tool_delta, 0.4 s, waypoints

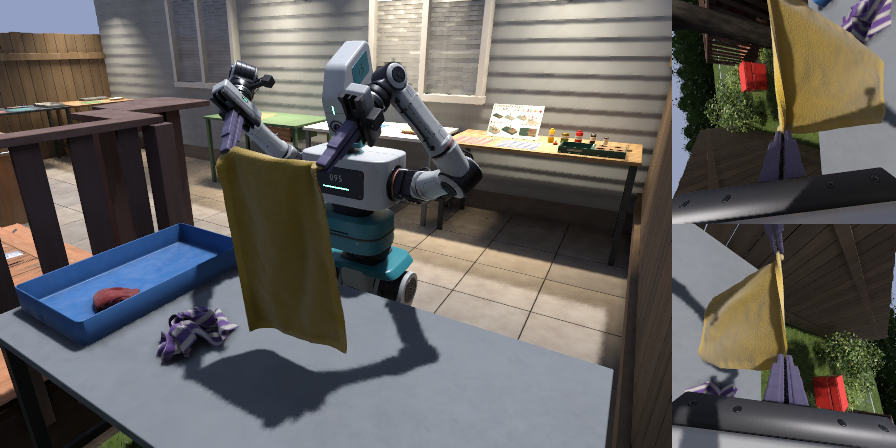R -247 215 1011, -3 58 -82, -54 -69 -47, 3. L -23 214 864, -54 58 -62, 27 81 52, 4. Base. Camera 739, 0 37 93, 100 1 0

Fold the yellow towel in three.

R500500500500500500497 L500500500500500500496 B500500500
